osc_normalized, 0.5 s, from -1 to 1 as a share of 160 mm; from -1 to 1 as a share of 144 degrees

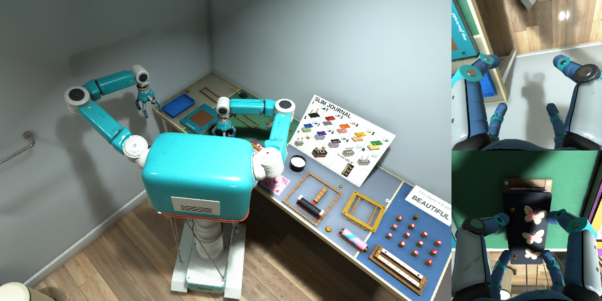R 381 -49 73, 1 0 -100, -99 -16 0, 69, tips 0 -40 123, 43 0 124, 0 42 124, -43 0 123. L 404 343 208, -1 0 -100, -100 1 1, 93, tips 0 53 123, 53 0 124, 0 -53 123, -54 0 123. Base. Camera -628 -184 1194, 63 8 -77, 12 -99 -1

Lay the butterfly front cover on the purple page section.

[-0.006, 0.002, -0.017, 0.000, 0.000, 0.000, 0.15, 0.000, 0.000, 0.000, 0.000, 0.000, 0.000, 0.000, 0.000, 0.000, 0.000, 0.000, 0.000, 0.000, 0.000, 0.000, 0.000, 0.000, 0.000, -0.47, 0.000, 0.000, 0.000, 0.000, 0.000, 0.000, 0.000, 0.000, 0.000, 0.000, 0.000, 0.000, 0.000, 0.000, 0.000]
